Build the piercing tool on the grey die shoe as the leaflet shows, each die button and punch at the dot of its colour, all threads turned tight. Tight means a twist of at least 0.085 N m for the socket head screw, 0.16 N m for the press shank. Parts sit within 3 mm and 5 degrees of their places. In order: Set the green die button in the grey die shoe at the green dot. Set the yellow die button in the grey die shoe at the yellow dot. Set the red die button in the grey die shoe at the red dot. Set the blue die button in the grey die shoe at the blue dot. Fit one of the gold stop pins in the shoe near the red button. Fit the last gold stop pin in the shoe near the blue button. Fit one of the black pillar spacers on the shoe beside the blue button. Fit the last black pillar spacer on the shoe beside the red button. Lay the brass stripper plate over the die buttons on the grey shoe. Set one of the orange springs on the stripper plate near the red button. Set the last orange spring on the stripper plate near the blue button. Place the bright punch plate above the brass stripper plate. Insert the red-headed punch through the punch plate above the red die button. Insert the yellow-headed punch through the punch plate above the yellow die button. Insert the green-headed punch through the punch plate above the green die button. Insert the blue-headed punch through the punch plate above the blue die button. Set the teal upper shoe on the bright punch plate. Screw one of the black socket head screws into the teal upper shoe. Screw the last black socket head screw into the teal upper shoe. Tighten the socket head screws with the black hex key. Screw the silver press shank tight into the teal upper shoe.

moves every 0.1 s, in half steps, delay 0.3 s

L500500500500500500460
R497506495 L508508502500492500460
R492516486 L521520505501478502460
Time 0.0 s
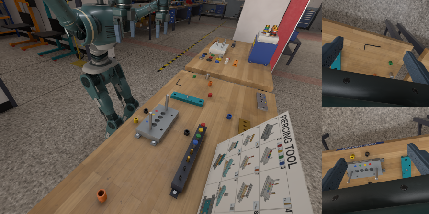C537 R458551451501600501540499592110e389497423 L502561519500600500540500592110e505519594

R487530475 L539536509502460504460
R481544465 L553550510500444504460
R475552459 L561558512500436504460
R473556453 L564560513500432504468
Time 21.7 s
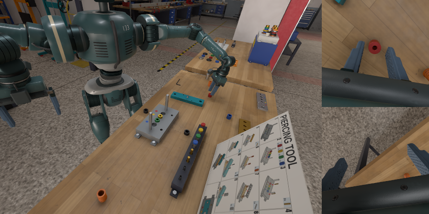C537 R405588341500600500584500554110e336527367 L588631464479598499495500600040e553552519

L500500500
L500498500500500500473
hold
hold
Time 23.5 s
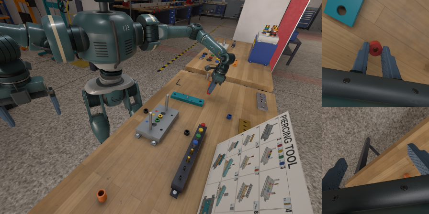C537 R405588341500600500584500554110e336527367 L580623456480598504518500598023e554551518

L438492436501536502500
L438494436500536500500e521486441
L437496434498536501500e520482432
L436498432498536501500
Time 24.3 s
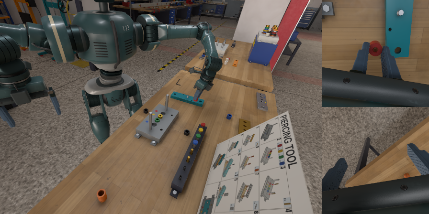C537 R405588341500600500584500554110e336527367 L553620429485598514567500574023e562546496

L433500443498536501500e497490420
L434502449500534500500e492490418
L431502453500536500500e488494418
L433504459499536503500e483502423
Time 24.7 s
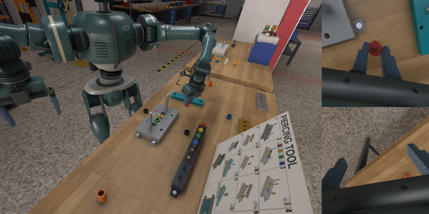C537 R405588341500600500584500554110e336527367 L539620415489598517584500554023e564545478

L431506465499536503500e481502426
L430508476500534500500e478500434
L433508489500532500500
L446508502500526500500
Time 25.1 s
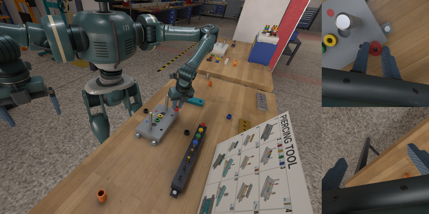C537 R405588341500600500584500554110e336527367 L524621406494598520596500529023e561543460

L463504507498518501500
L480504506
L492502502500502500500
hold
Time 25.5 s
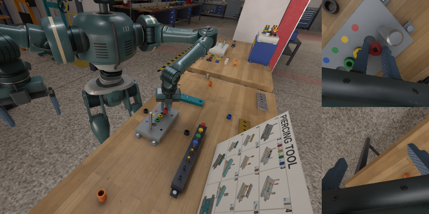C537 R405588341500600500584500554110e336528367 L511623404499598521600500507023e557544448

hold
hold
L502504499
L500508500
L500512500
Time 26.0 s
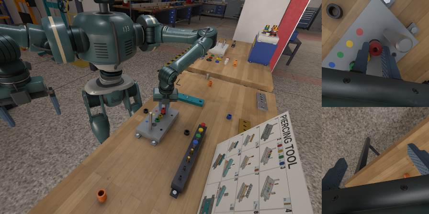C537 R405588341500600500584500554110e336528367 L509623405499598521600500505023e556544447

L500512500
L500512500
L500510500
L500510500
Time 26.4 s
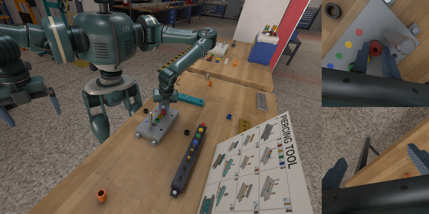C537 R405588341500600500584500554110e336528367 L509625405499598521600500505023e556545447

L500512500
L500512500
L500510500
hold
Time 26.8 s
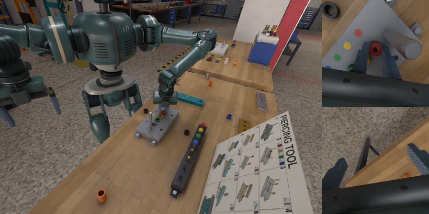C537 R405588341500600500584500554110e336528367 L509627405499598521600500505023e556546446

hold
L500500500
hold
hold
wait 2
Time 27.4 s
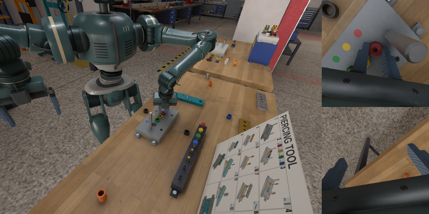C537 R405588341500600500584500554110e336528367 L509629405499598521600500505023e556547446

L500500500500500500510
hold
hold
hold
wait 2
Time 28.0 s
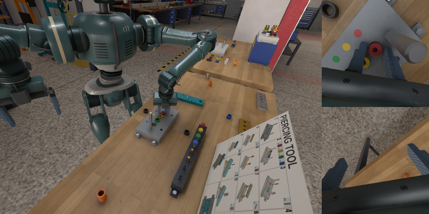C537 R405588341500600500584500554110e336528367 L509629405499598521600500505033e556547446

L502482499500494500500
L509466500500484500500
L534468504500462500500
L564482509500444500507
L587492510500432500500
L601500509500428500500
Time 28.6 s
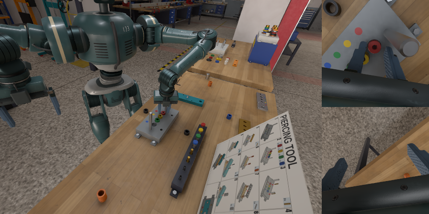C537 R405588341500600500584500554110e336528367 L510625404498598520599500511033e557546448

L602504508500428500500e516500571
L605504509500428500500
L605502509500428500500
L606502507502428499500
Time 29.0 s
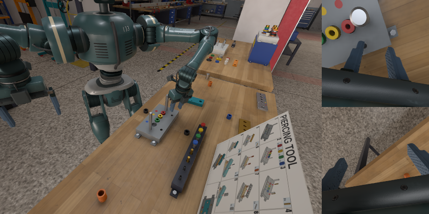C537 R405588341500600500584500554110e336528367 L527623406488598517583500555040e562546463

L606502507502428499500
L604504507500430500500
L604504507499428498500
L604504507501428497500e499500512
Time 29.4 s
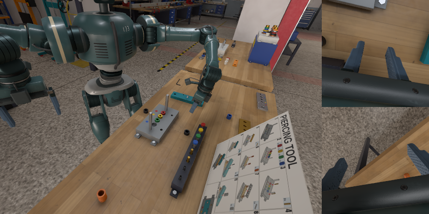C537 R405588341500600500584500554110e336528367 L550623408481598508541500591040e564547475

L604506507502428499500e499500503
L606506507500428500500e500506496
L601510507499430498500e501508488
L591512505501434497500
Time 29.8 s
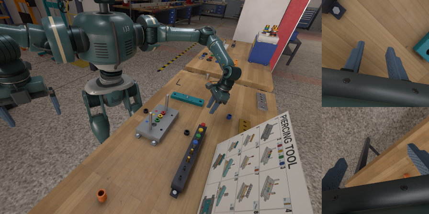C537 R405588341500600500584500554110e336528367 L573624409479598497488500599040e564548480

L571514505501446497500
L545514503499462498500
L521510500499480498500
L506504499500494500500
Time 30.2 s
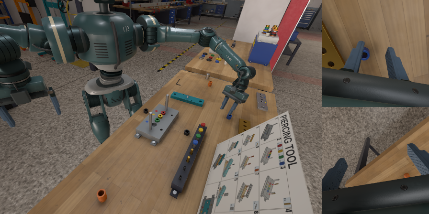C537 R405588341500600500584500554110e336528367 L595626410483598487439500579040e564550477

hold
hold
L499510498
L499520498
